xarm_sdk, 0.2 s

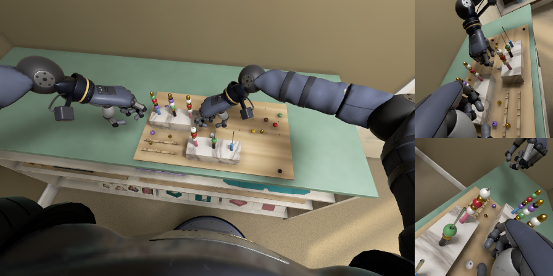R 472 46 70, -7 -1 -100, -11 99 0, 15, tips 17 26 106, 17 68 107, 6 43 74, -10 40 66, -21 39 60. L 398 279 160, -6 -4 -100, -58 81 0, 11, tips 17 -28 107, 17 -65 108, 6 -44 74, -10 -40 66, -22 -39 59. Base. Head 8 60. Camera 117 10 609, 50 7 -86, 14 -99 0
right.set_servo_cartesian([472.2, 46.2, 70.4, 180.0, -4.2, -173.4])
right.set_gripper_position(129)
right.move_thumb(16.9, 25.9, 106.0)
right.move_index(17.3, 67.8, 107.4)
right.move_middle(6.4, 43.2, 74.5)
right.move_ring(-9.8, 40.2, 66.1)
right.move_little(-21.1, 38.7, 59.8)
left.set_servo_cartesian([397.7, 278.8, 160.3, 179.9, -3.8, -144.3])
left.set_gripper_position(97)
left.move_thumb(17.3, -28.5, 106.5)
left.move_index(17.5, -65.4, 108.2)
left.move_middle(6.3, -43.5, 74.1)
left.move_ring(-9.6, -40.3, 65.5)
left.move_little(-21.6, -38.9, 59.2)
base.move(0.0, 0.0, 0.0)
head.move(8.2, 59.8)

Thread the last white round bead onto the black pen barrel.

right.set_servo_cartesian([472.0, 46.3, 42.5, 179.9, -3.9, -166.7])
right.move_thumb(16.8, 25.8, 106.0)
right.move_index(17.1, 67.3, 107.3)
right.move_middle(5.7, 43.7, 74.3)
right.move_ring(-9.9, 40.2, 65.8)
right.move_little(-20.8, 38.6, 59.9)
left.set_servo_cartesian([397.6, 278.8, 160.4, 179.9, -3.8, -144.3])
left.move_index(17.4, -65.2, 108.1)
left.move_middle(6.3, -43.7, 74.7)
left.move_ring(-9.6, -40.2, 64.9)
left.move_little(-21.3, -39.0, 58.6)
